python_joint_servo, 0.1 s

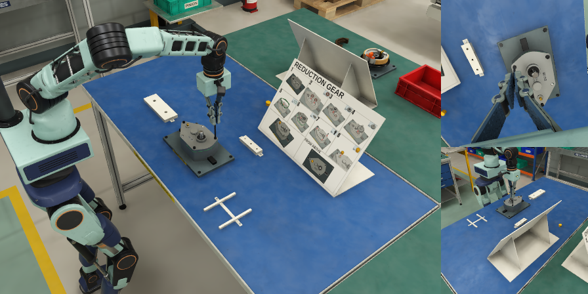R joints 67 51 66 98 -51 66 -74, 499 -205 161, 1 0 -100, -100 4 -1, 4. Torso joints 424. Base. Camera -127 -1152 1057, 42 61 -67, 82 -57 -1
arm.servo_j([1.177, 0.898, 1.148, 1.707, -0.890, 1.149, -1.295])
arm.gripper.move(0.004)
torso.move(0.424)
base.move(0.000, 0.000, 0.000)

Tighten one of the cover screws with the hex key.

arm.servo_j([1.178, 0.896, 1.165, 1.706, -0.897, 1.169, -1.371])
arm.gripper.move(0.000)
base.move(0.000, 0.000, -0.001)
